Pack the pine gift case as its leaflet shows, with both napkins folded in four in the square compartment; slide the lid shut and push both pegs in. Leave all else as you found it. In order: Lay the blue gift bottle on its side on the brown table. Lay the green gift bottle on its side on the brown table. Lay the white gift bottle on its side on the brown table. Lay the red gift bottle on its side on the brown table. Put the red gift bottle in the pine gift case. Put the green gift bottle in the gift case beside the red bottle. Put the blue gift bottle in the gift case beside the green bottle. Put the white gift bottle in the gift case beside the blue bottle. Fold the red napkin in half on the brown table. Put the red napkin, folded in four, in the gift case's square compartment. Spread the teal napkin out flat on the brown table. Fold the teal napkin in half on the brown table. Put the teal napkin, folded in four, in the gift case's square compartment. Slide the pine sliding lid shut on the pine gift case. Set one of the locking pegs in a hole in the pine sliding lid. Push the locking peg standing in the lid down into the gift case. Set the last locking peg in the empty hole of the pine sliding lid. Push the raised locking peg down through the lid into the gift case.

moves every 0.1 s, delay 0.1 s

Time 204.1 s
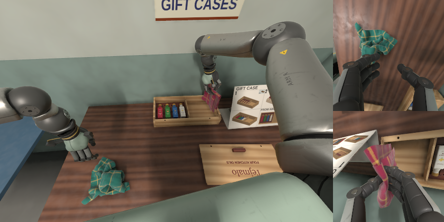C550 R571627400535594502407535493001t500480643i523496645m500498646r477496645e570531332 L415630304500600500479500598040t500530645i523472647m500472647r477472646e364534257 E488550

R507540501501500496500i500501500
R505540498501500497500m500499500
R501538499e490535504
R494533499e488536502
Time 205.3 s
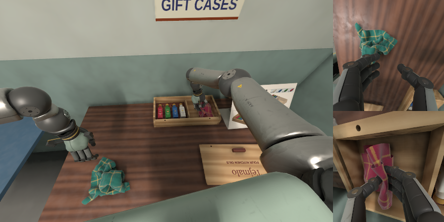C550 R559668401527596502404527493001t500479644i523497645m500498646r477498645e558563335 L415630304500600500479500598040t500530645i523472647m500472647r477472646e364535258 E488550

R489511497500500508500
R493505498
R499501497
hold
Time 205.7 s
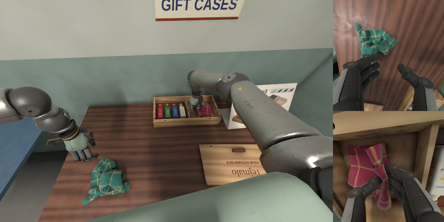C550 R554672400518598501402518493001t500479644i523498645m500498646r477498645e559566334 L415630304500600500479500598040t500530645i523472647m500472647r477472646e364535258 E488550

hold
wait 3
R501498497
hold
hold
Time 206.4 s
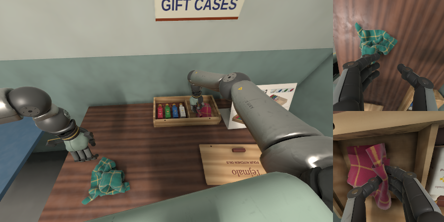C550 R555672400518598501402518493001t500479644i523498645m500498646r477498645e560566334 L415630304500600500479500598040t500530645i523472647m500472647r477472646e364535258 E488550

hold
R501500498t500500499i500502501m500502500r500502501
Rt500498500i500511502m500511501r500511502
Rt500497501i500515501m500521501r500515501
Rt500497501i500518500m500517500r500518500
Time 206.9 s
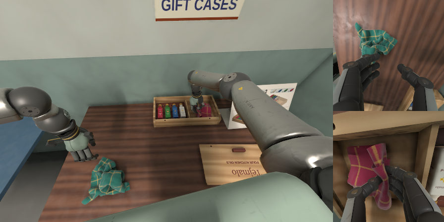C550 R555672400518598501402518493002t500479644i523499646m500499646r477499646e560566334 L415630304500600500479500598040t500530645i523472647m500472647r477472646e364535258 E488550

Ri500516500m500516500r500516500
R501498498i500512500r500512500
R500492498t500499500
R500483497
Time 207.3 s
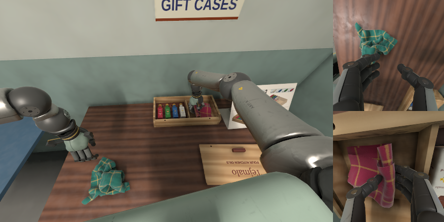C550 R555672400518598501402518493026t500476645i523520646m500520646r477519646e560566334 L415630304500600500479500598040t500530645i523472647m500472647r477472646e364535258 E488550

R501474497
R501468497500500501500t500498500i500502500m500502500r500502500
R499466492t500494500i500505500m500505500r500506500
R496468485500502501500t500492500i500508500m500507500r500508500
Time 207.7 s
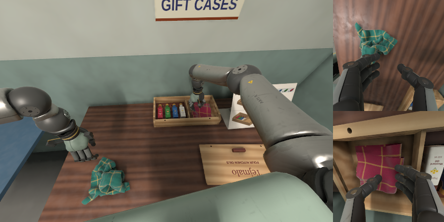C550 R555663400517598502402517493030t500476645i523523646m500523646r477523646e565558335 L415630304500600500479500598040t500530645i523472647m500472647r477472646e364535258 E488550

R492474471500504502500m500506500
R489480459500505503500
R488484454500505504500
R487485453500505504500e530486489
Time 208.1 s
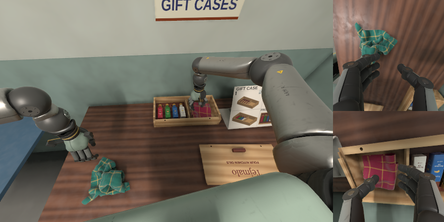C550 R552652389515599501401515498044t500468645i523530646m500530646r477530646e580548332 L415630304500600500479500598040t500530645i523472647m500472647r477472646e364535258 E488550

R486486452500506504500e523486490
R486486452499506503500
R485486453499505504500e517490491
R486487453499505504500e515487491
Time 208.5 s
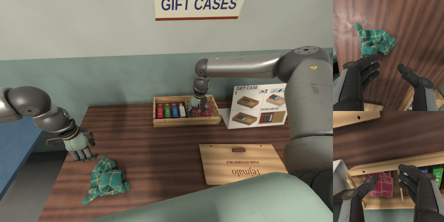C550 R546645369510600501401510506045t500468645i523531646m500530646r477531646e593543328 L415630304500600500479500598040t500530645i523472647m500472647r477472646e363534258 E488550

R487486452499506504500e514489491
R487487452499506503500
R487486453500506503500
R488487455499505503500
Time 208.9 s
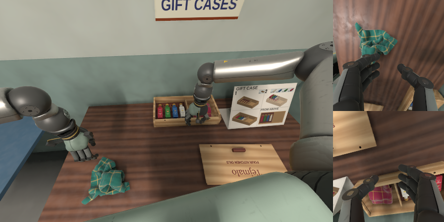C550 R540640349505600501401505514045t500468645i523531646m500530646r477531646e600538324 L415630304500600500479500598040t500530645i523472647m500472647r477472646e364534258 E488550

R489489462499504503500e505491496
R492492471499504503500e499485497
R496495485
R499498495
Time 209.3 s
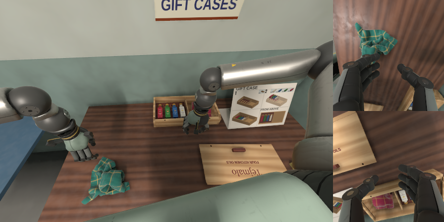C550 R535635333500600501402500521045t500468645i523531646m500530646r477531646e602535321 L415630304500600500479500598040t500530645i523472647m500472647r477472646e364534258 E488550

hold
hold
hold
hold
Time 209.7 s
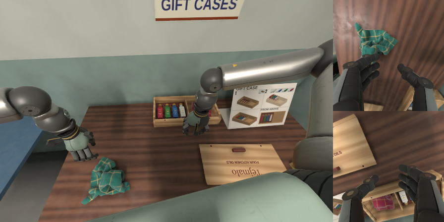C550 R535635332500600500402500522045t500468645i523531646m500530646r477531646e602534321 L415630304500600500479500598040t500530645i523472647m500472647r477472646e364534258 E488550

R500500499
R499500500
hold
hold
hold
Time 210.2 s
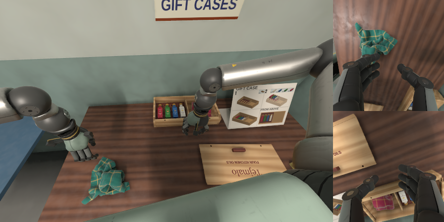C550 R534635333500600500402500522045t500468645i523531646m500530646r477531646e602534322 L415630304500600500479500598040t500530645i523472647m500472647r477472646e364534258 E488550

hold
B498505497
R501499499 B494513493
B490523488
B486532484
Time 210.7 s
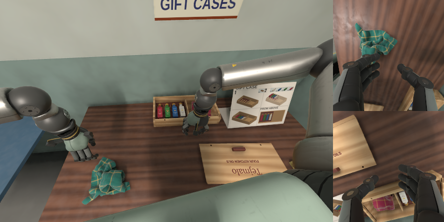C550 R534635332500600500402500522045t500468645i523531646m500530646r477531646e601534320 L415630304500600500479500598040t500530645i523472647m500472647r477472646e362534257 E488550

B483540479
B480547475
B478553472
B476557470
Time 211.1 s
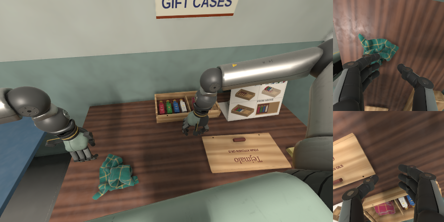C550 R534635332500600500402500522045t500468645i523531646m500530646r477531646e600534318 L415630304500600500479500598040t500530645i523472647m500472647r477472646e361534257 E488550

B474561468
B474562468
B474564467
B474562467
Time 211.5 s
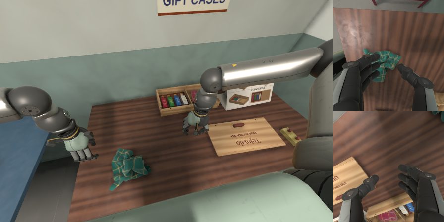C550 R534635333500600500402500522045t500468645i523531646m500530646r477531646e602534321 L415630304500600500479500598040t500530645i523472647m500472647r477472646e363534258 E488550

B475559468
B477555471
B479551473
B481544477
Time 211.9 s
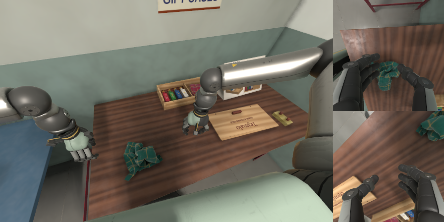C550 R535635333500600500402500522045t500468645i523531646m500530646r477531646e602534322 L415630305500600500479500598040t500530645i523472647m500472647r477472646e364535259 E488550

B484536481
B488528485
B492519489
B496510495
